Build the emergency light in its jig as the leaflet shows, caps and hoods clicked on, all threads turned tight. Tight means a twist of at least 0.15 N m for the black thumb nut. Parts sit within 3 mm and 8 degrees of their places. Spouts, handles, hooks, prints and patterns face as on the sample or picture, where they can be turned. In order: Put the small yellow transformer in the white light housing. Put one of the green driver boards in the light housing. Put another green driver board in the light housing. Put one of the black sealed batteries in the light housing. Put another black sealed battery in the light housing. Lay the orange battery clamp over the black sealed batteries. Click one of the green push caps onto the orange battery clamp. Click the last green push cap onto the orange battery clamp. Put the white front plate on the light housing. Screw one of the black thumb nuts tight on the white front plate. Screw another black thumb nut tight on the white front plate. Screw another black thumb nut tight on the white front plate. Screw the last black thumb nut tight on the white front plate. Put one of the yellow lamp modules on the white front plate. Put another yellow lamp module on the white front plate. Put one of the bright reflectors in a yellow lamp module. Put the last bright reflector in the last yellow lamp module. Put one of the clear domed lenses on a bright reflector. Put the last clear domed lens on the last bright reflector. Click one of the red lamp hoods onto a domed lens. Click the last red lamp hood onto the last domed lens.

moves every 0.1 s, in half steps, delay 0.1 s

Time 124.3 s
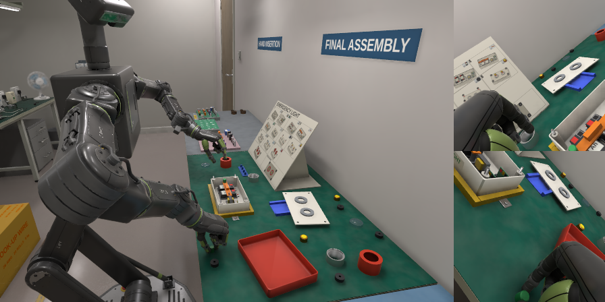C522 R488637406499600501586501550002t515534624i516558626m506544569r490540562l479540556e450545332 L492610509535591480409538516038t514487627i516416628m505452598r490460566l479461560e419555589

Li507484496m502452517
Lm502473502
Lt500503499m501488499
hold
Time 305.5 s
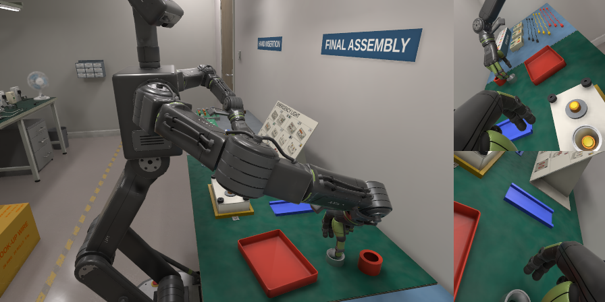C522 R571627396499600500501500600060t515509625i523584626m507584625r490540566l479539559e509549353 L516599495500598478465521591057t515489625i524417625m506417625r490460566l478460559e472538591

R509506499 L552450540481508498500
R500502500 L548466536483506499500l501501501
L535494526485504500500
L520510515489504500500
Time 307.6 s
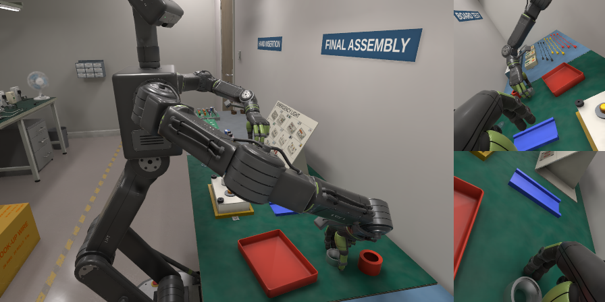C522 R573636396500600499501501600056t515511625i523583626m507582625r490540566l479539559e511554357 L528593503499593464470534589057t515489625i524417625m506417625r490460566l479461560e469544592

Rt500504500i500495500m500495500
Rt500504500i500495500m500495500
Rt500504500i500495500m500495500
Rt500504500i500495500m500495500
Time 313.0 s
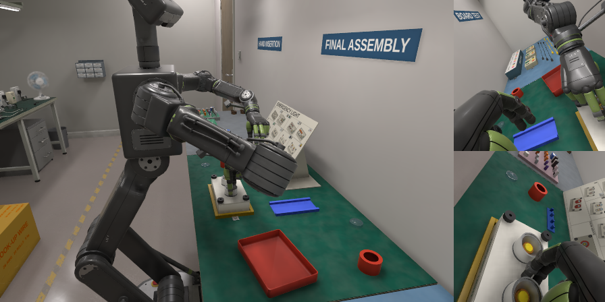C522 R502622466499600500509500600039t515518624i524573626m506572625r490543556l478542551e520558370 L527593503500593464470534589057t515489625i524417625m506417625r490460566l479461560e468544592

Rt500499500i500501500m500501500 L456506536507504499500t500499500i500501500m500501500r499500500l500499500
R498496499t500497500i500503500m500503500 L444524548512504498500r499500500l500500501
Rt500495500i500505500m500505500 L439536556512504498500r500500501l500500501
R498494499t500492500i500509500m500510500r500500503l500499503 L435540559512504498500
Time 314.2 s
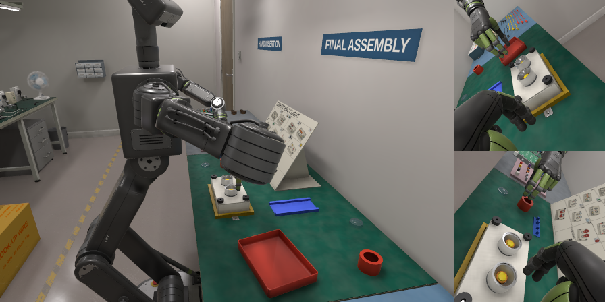C522 R512607453494599512504488599057t515511625i524583626m506583625r490541564l478540558e507539351 L490616539501599489479511597054t515488625i524419625m506419625r490460567l479461560e426539598

R566428503515494505500r500499501 L439542556513506499500
R566428513515492506500r500499501 L445540552512504498500
R565440517515492505500e521496518 L456536542509502499500e474494495
R563460516515494505500e521502522 L468532530508502501500e486502498
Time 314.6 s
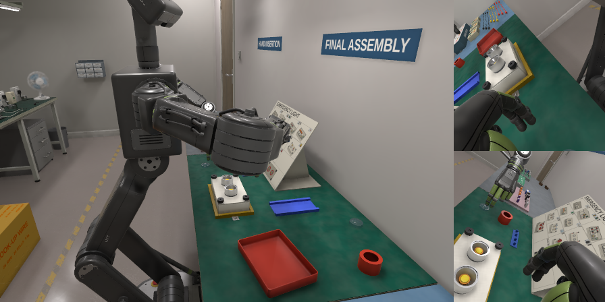C522 R527591455490597523500476597057t515511625i524583626m506583625r490540566l478539559e508537352 L477625551501600497482503598054t515488625i524419625m506419625r490460567l479461560e418535597

R544494510512496503500 L483518514
R520526504509496504500
R504528500506498502500
hold
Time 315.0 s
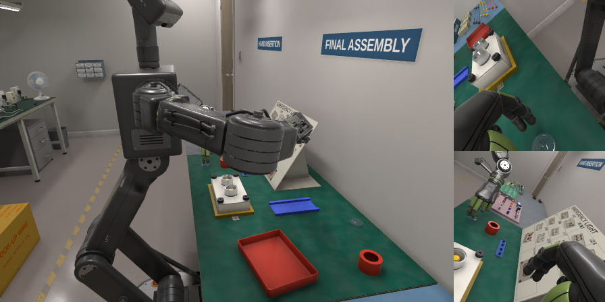C522 R534592457486594531498469595057t515511625i524583626m506583625r490540566l478540559e511541354 L474629554501600500483500599054t515488625i524419625m506419625r490460567l479461560e417536597

R499498497
hold
hold
hold
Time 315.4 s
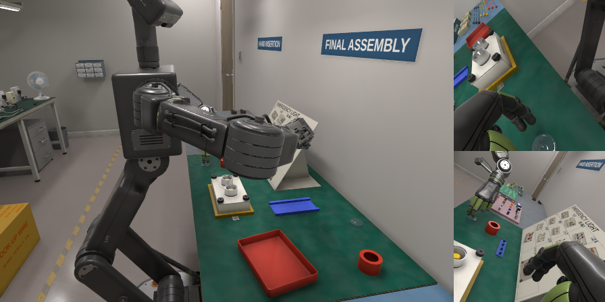C522 R535592457486594531498468595057t515511625i524583626m506583625r490540566l478540559e511541354 L474629554501600500483500599054t515488625i524419625m506419625r490460567l479461560e417536597

L499498497
L502498496
hold
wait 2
L497516497
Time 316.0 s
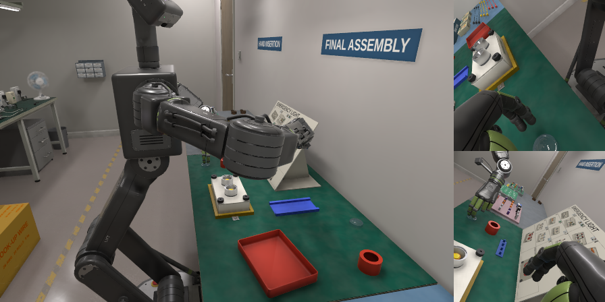C522 R535593457486594531498468595057t515511625i524583626m506583625r490540566l478540559e511541354 L474629554501600500483500599054t515488625i524419625m506419625r490460567l479461560e417536597

L498534495
L500538496
L501530498
L498516499
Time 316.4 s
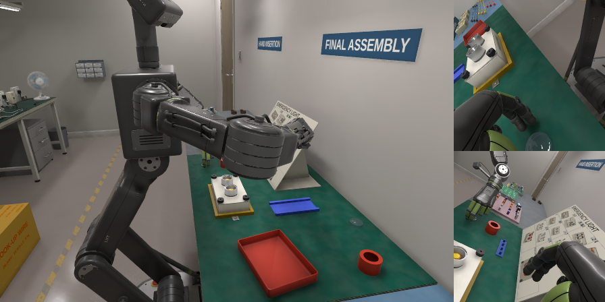C522 R535593457486594531498468595057t515511625i524583626m506583625r490540566l478540559e511541354 L474636553500600500483500599054t515488625i524419625m506419625r490460567l479461560e422538598

hold
L496504498
Lm501499500
Lt500495500i500505500m501504500
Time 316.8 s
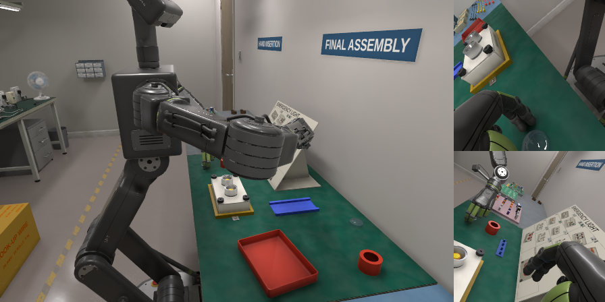C522 R535593457486594531498468595057t515511625i524583626m506583625r490540566l478540559e511541354 L475636553501600500483500599055t515489624i524419625m506419625r490460567l479461560e423538598

L497500501
L497498501m500505500
Lt500495500i500505500m500505500
Lt500495500i500505500m500504500
Li500505500m500504500
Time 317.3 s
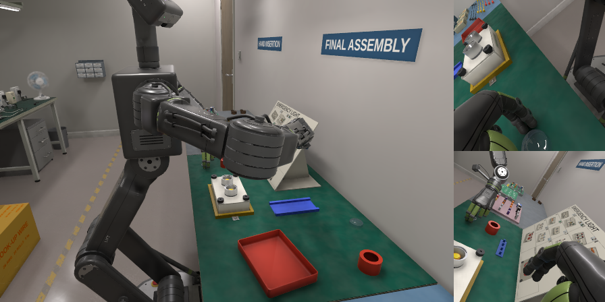C522 R535593457486594531498468595057t515511625i524583626m506583625r490540566l478540559e511541354 L475636553501600500483500599046t515486625i524425625m507425625r490460567l479461560e422538598

Lt500495500i500505500m500504500
Lt500495500i500505500m500504500
Lt500495500i500505500m500504501
Lt500494500i500505500m500504501
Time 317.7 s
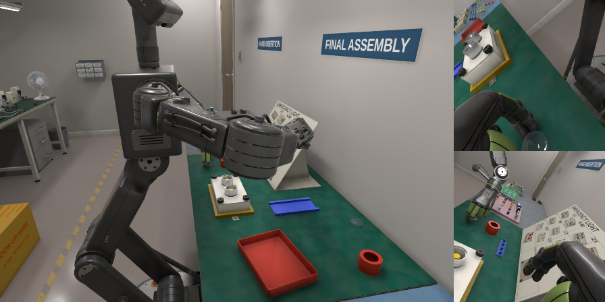C522 R535593457486594531498468595057t515511625i524583626m506583625r490540566l478540559e511541354 L475636553501600500483500599038t515483625i524431626m507430625r490460567l479461560e422538598

L499496497t500498500i500500499m500505500
L499480497t500496499i500502499m500502499
L501462492t500491498i499504499m499503498r500500498l500500499
L508450471t501486498i499506499m499504498r500500497l501500497
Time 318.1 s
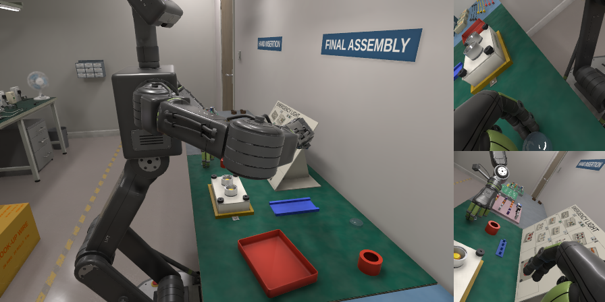C522 R535593457486594531498468595057t515511625i524583626m506583625r490540566l478540559e511541354 L475634553501600500483500599036t515483625i524432625m507432626r490460567l479461560e420537597

L515448450t501486498i499507499m500506498
L524456430m500506498r500500497l501499497
L531464418r500500497l501500497
L534470410r500500497
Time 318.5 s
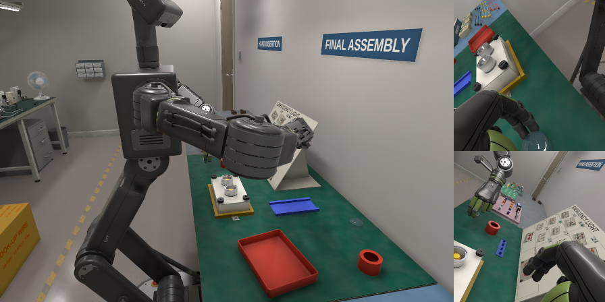C522 R535592457486594531498468595057t515511625i524583626m506583625r490540566l478540559e511541354 L479624541501600500483500599035t515481625i524432626m506432625r490460563l479460556e424539598

L533476409r500500497l500500498
L531476407e591522502
L531476407500500500500r500499497l500500498e600524495
L533476409e603526488
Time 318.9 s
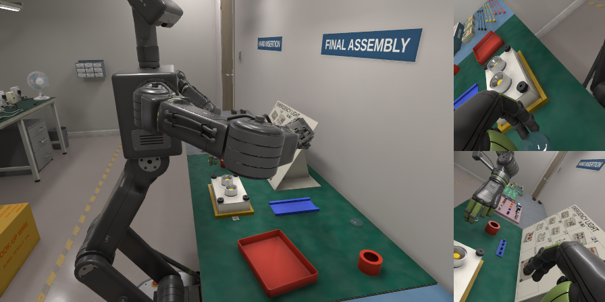C522 R535592457486594531498468595057t515511625i524583626m506583625r490540566l478540559e511541354 L486619522501600500484500599035t515481625i524432626m506432625r490460560l479460554e443544599

L531478409r500499498l500499498e605528480
L531476409e609524471
L530476411i499507498r499499499
L530478415
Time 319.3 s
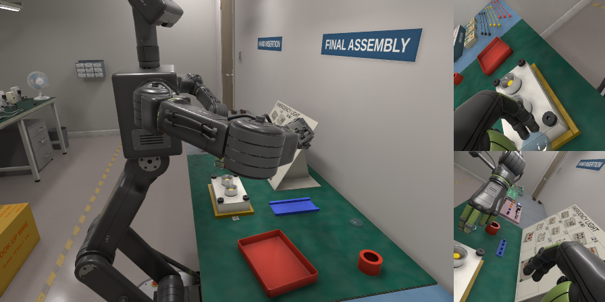C522 R535593457486594531498468595057t515511625i524583626m506583625r490540566l478540559e511541354 L494614502500600500484500599035t515481625i524432626m506432625r490459557l479459552e467550592

L527482422r500499499l500499499
L521492437
L515498456
L506500476r499499499
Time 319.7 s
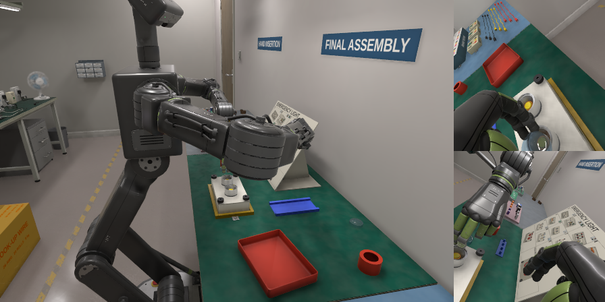C522 R535593457486594531498468595057t515511625i524583626m506583625r490540566l478540559e510541354 L500612487500600500483500599035t515481625i524432625m506432625r490458556l478458551e482554583

hold
hold
hold
hold
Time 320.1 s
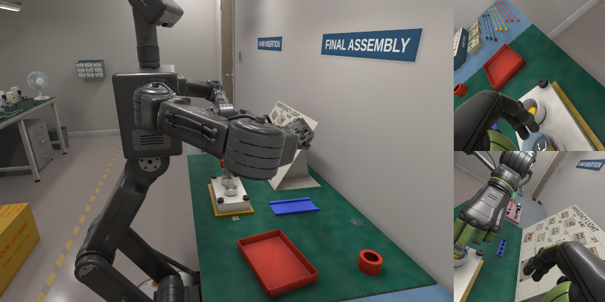C522 R535592457486594531498468595057t515511625i524583626m506583625r490540566l478540559e510541354 L500612485500600500483500599035t515481625i524432625m506432625r489458556l478458551e483554582

hold
L499500502
L498500504
hold
hold
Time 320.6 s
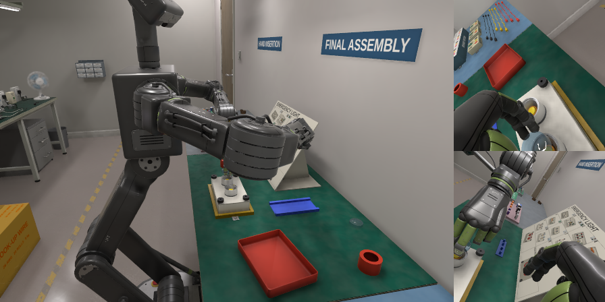C522 R535593457486594531498468595057t515511625i524583626m506583625r490540566l478540559e510541354 L500612485500600500483500599035t515481625i524432625m506432625r489458556l478458551e482554582

hold
L498508499
L497516497
L497518497
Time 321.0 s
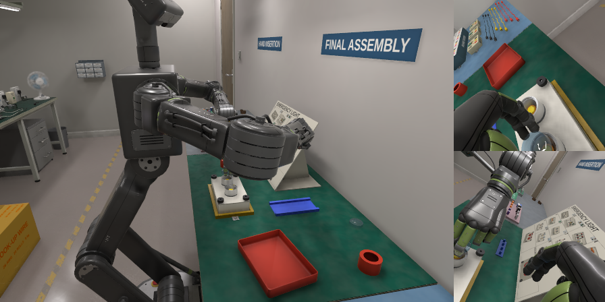C522 R535593457486594531498468595057t515511625i524583626m506583625r490540566l478540559e510541354 L500614485500600500483500599035t515481625i524432625m506432625r489458556l478458551e482555582

L498516499
L498512499
L498510499
L497504501501500498500
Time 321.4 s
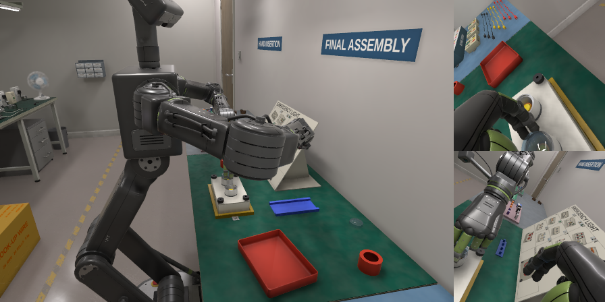C522 R535593457486594531498468595057t515511625i524583626m506583625r490540566l478540559e510541354 L500617485500600500483500599035t515481625i524432625m506432625r489458556l478458551e482557581

L497500501
hold
hold
R510494498497506501500t500503500i500499500m500498500 Lt500493499i499503499m500503499
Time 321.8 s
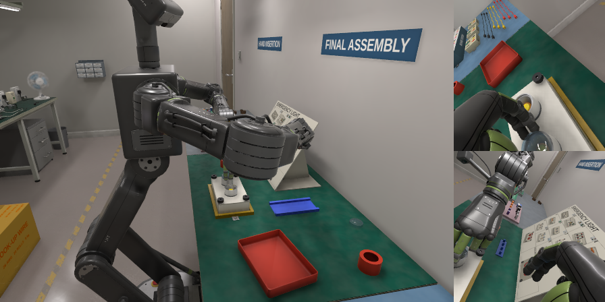C522 R535593457486594531498468595057t515511625i524583626m506583625r490540566l478540559e510541354 L500617485501600500483500599034t515482625i524432625m506432625r489458556l478458551e482557581

R525494491495514502500t501508499i500497499m500496499r500500498l501500499 L497498501t500499500i500501500m500501500
R545504487490520502500t500502500i500499500m500499500r500500499l501500500 Lt500502500i500498500m500498500
R559520484488526503500t500498500r500500501 Lt500504500i500496500m500496500
R567532481488530503500r500500501 Lt500508500i500488500m500488500r500501502l500501501
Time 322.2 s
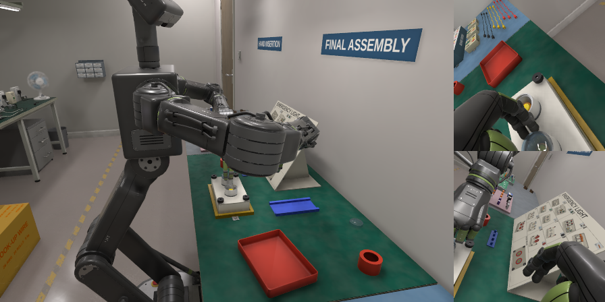C522 R544594454488596527512475596052t515514624i524582626m506581625r490540565l479539559e512539355 L500617485501600500483500599039t515484625i524430625m506430625r489458556l478458551e482557582

R570536478488532503500t500498500e514490513 L499496502t500506500m500489500r501503503l501503503
R573538477488534503500 L501488503496494498500t500501500i500493500m500493500r500502506l501502505
R573538477487534501500 L505478509492488499500t500498500r500501504l501501503
R570538478487534501500 L513472516488484497500t500497500r500500503l500500502
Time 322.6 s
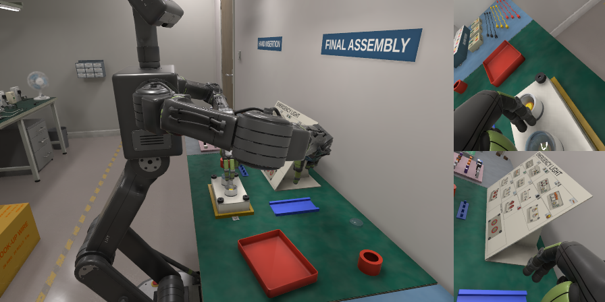C522 R560603449491598520536484592054t515512624i524582626m506581625r490540566l479539559e515538358 L501615485501600498479503598053t515488625i524420625m506420625r490460561l479461555e480557583

R572538479487534499500 L521466522486480496500r500500502l500500502
R572540479487534499500e528488532 L529464530484476497500r500500502
R572540479489534500500e530488537 L533462534481472498500r500500502
R573538477490536498500 L534464537481472498500r500500502l501500502
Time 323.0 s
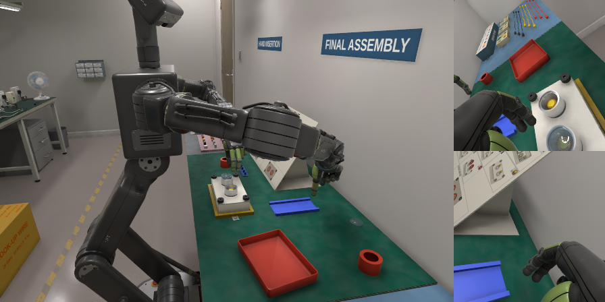C522 R577612444495599513558492581055t515512624i524582626m506581625r490540566l479539559e521536365 L507608491505599486463515592052t515486625i524420625m506420625r490460563l478461557e470553590

R573540477488536497500 L535466535481472498500r500500502
R573538477488534497500 L535468535481474498500r500500502
R572538479488534497500 L532472531483478499500l500500501
R568540479491534496500e526520550 L526482524487482501500e480494507
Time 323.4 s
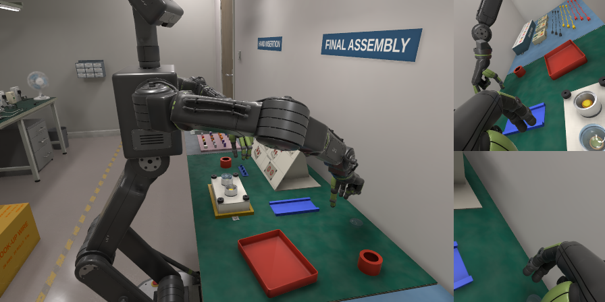C522 R593621439499600506577497564055t515512624i524582626m506581625r490540566l479539559e527536375 L515601498509596474447527580052t515486625i524420625m506420625r490460566l479461559e460550594

R561538480491530496500e520532544 L518492519488486502500e485492504
R547536483493524497500e512538533 L509498510
R533526488495520496500 L501498503498496499500
R514518493
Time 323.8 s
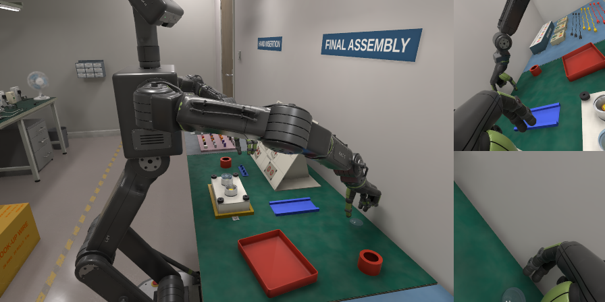C522 R604629435501600501588499548055t515512624i524582626m506581625r490540566l479539559e530543383 L518600501511595470441531575052t515486625i524420625m506420625r490460566l478461559e458549595

R503502499499504497500
hold
L498498499
hold
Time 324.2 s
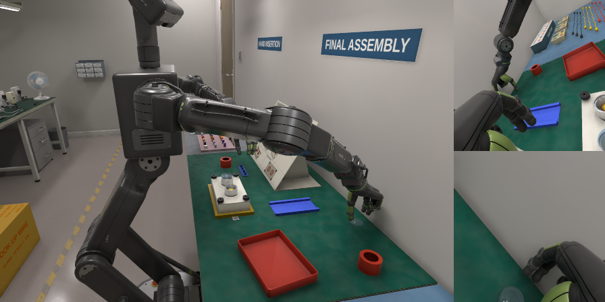C522 R605630435502600500589498546055t515512624i524582626m506581625r490540566l479539559e530543384 L518600501511595470441531575052t515486625i524420625m506420625r490460566l478461559e458549595

hold
hold
L497498497
R496498500 L498498495
hold
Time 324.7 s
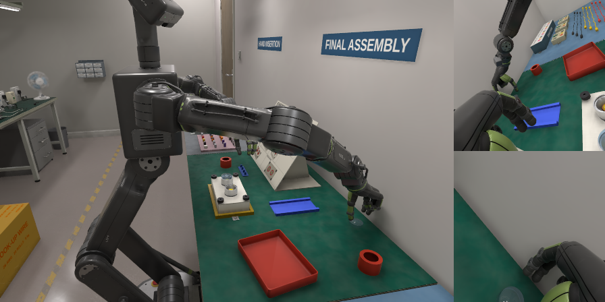C522 R605630436502600500589498546055t515512624i524582626m506581625r490540566l479539559e530543384 L518600500511595470441531575052t515486625i524420625m506420625r490460566l478461559e458550595

hold
hold
R497514501
R497532501
R496538500
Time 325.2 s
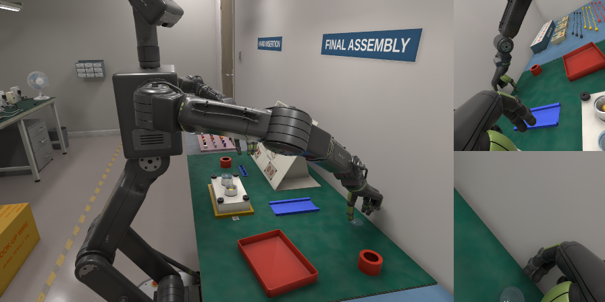C522 R605632436502600500589498546055t515512624i524582626m506581625r490540566l479539559e531545385 L518600500511595470441531575052t515486625i524420625m506420625r490460566l478461559e458550595

R498530499500500500500
R498516499
hold
hold
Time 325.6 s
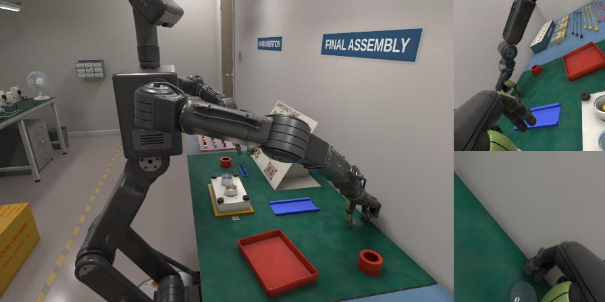C522 R605637436502600500588498547055t515512624i524582626m506581625r490540566l479539559e531548386 L518600500511595470441531575052t515486625i524420625m506420625r490460566l478461559e458550595

L498498499
Rt500505500i500495500m500495500 Lt500506500i500494500m500494500
R496498498 Lt500508500i500492500m500491500
R496494498i500495500m500495500 Li500493500
R498494499t500505500i500494500m500495500
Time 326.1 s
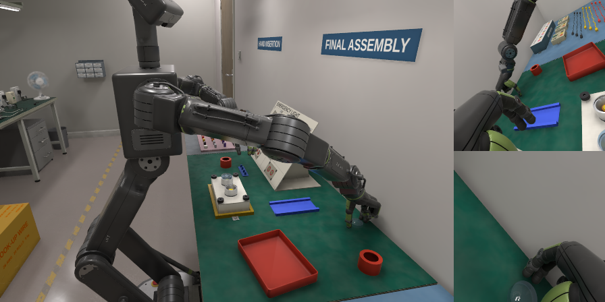C522 R605637436502600500588498547047t515515624i524578626m506577625r490540566l479539559e531548386 L518600500511595470441531575064t515492625i524414625m506413625r490460566l478461559e458550595

Rt500504500i500494500m500495500
Rt500504500i500494500m500495500
Rt500504500i500494500m500495500 Lt500501500
Rt500499500i500499500m500495500
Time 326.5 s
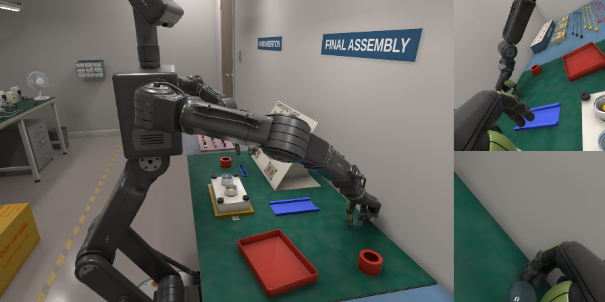C522 R605637436502600500588498547038t515519624i524571626m506571625r490540566l479539559e531548386 L518600500511595470441531575068t515494625i524412625m506411625r490460566l478461559e458550595

Rm500495500
Rt500505499i500496499m500499499
R496494500t501512499i499494499m500498499r500500498l500500498
R488480502500496500500t501510499i500496499m500500499r500500497
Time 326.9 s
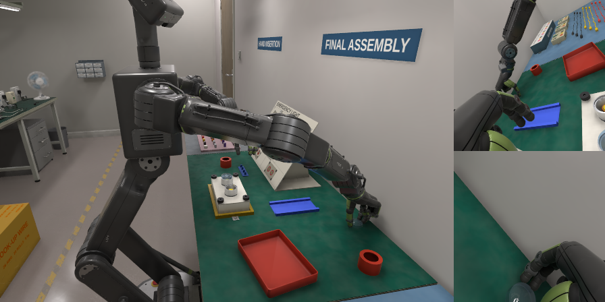C522 R605637436502600500588498547036t515518624i524570626m506569626r490540566l479539559e531548386 L518600500511595470441531575069t515495625i524412625m506411625r490460566l478461559e458550595

R476466505500492500500i499495499m500498499r500500497l500500497
R451462514500484500500t501509499m500497499r500500497
R425468522499478502500i499494499m500496499r500500497l501500498e487462464
R407472528499476502500r500500497l501501498
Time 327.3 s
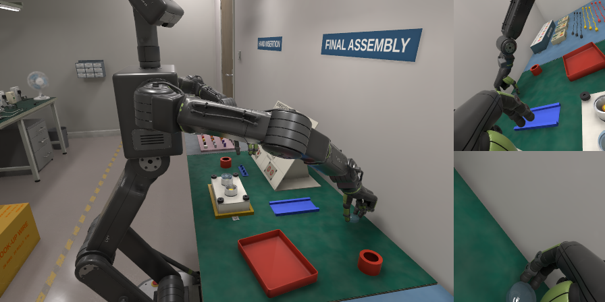C522 R597631438502600500584498554035t515520625i524570626m506570625r490540562l479540556e528541379 L518600500511595470441531575069t515495625i524412625m506411625r490460566l478461559e458550595

R400476531500474500500t501511498i499493499m500496499r500500497l501501498
R398478530500472500500t501512497i499493498m500495498l500500498
R396478529499472502500r500501497l500500498
R395478531499472502500l500500498e486484477
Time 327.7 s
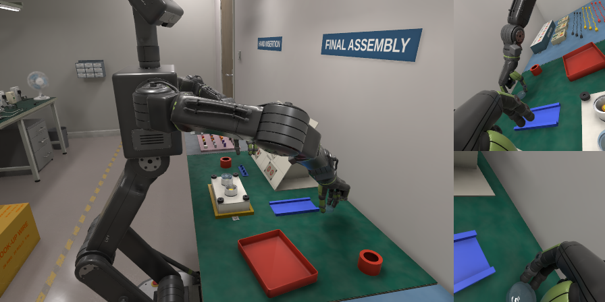C522 R576626444502600500572499570035t515520624i524570626m506569625r490540559l479540554e524538370 L518600500511595470441531575069t515495625i524412625m506411625r490460566l478461559e458550595

R397480532499472502500t501512498m500496499
R397480532499472502500
R397480532499472502500r499501499l500501499
R398478530499472502500
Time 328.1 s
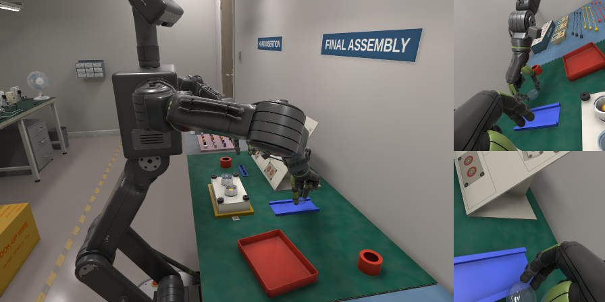C522 R554621450501600500556500583035t515520624i524570625m506569625r490541557l479540552e521536366 L518600500511595470441531575069t515495625i524412625m506411625r490460566l478461559e458549595

R398478530501472503500
R400478531501472503500r500502499e501492503
R400478531499472502500e508494512
R398478530499472502500e511496516
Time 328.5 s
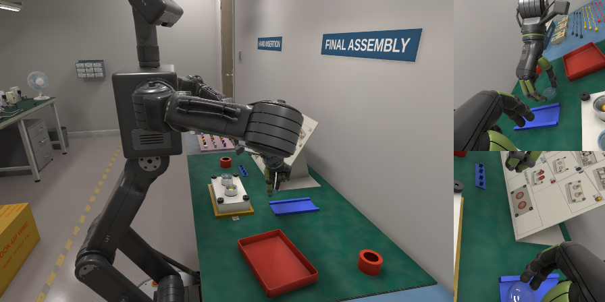C522 R533617457500600500537500593035t515520624i524570625m506569625r490542556l478541551e521536366 L518600500511595470441531575069t515495625i524412625m506411625r490460566l478461559e458550595

R398480530499472502500e515500522
R402482530499474502500e519506526
R410484527499476502500e521508533
R425492522502480501500e517510531
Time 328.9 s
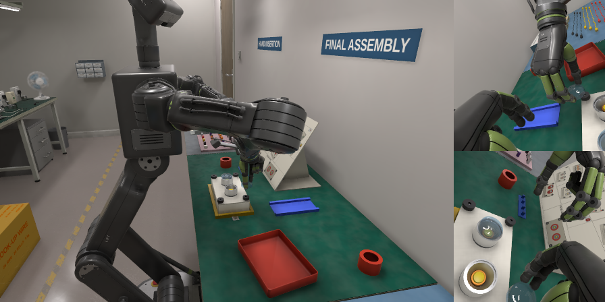C522 R511613463500600499518501598035t515520624i524570625m506569625r490543556l478541551e524537371 L518600500511595470441531575069t515495625i524412625m506411625r490460566l478461559e458550595

R445500516502486501500
R471502507499492502500
hold
R498498499
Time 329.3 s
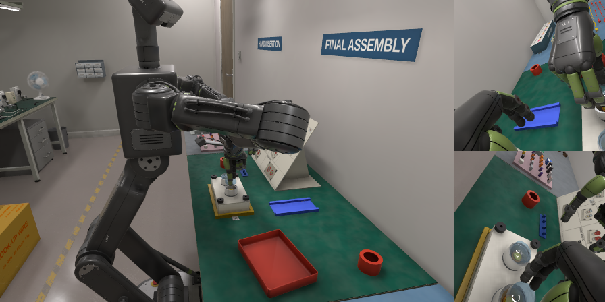C522 R502613466499600499509501600035t515520624i524570625m506569625r490543556l478541551e527538375 L518600500511595470441531575069t515495625i524412625m506411625r490460566l478461559e458550595

hold
R498500499
R500508500503500499500
R502516501505500498500
R500518500
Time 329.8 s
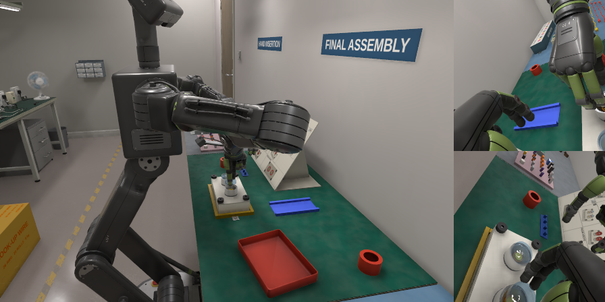C522 R502614466499600500509500600035t515520624i524570625m506569625r490543556l478541551e526541374 L518600500511595470441531575069t515495625i524412625m506411625r490460566l478461559e458550595

R501518498
R501514498
R498510499
hold
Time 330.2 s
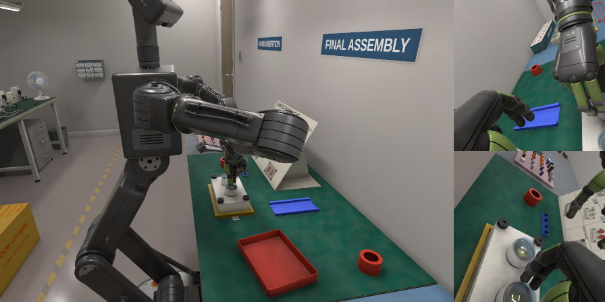C522 R502618466500600501509499600035t515520624i524570625m506569625r490543556l478541551e526544374 L518600500511595470441531575069t515495625i524412625m506411625r490460566l478461559e458550595

R498500499
hold
hold
R498498499t500506499i500496499m500498499 L493494512504506500500
